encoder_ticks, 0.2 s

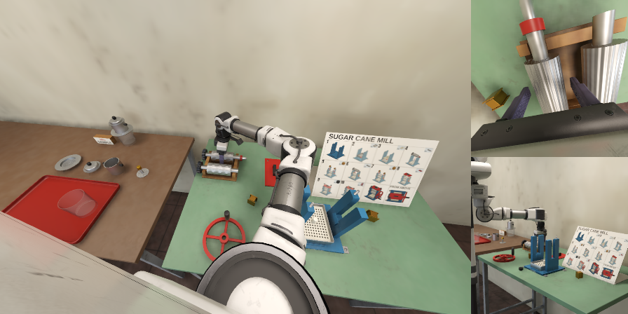R joints 13 88 -100 77 -88 76 -37, 779 275 50, -1 6 -100, -98 -19 0, 79. Torso joints 679. Base. Camera 245 25 670, 64 22 -73, 32 -95 0
2192,3046,907,2926,1050,2917,1630,79,679,0,0,2048

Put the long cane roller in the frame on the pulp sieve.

2191,3040,902,2924,1045,2911,1630,79,679,0,0,2048
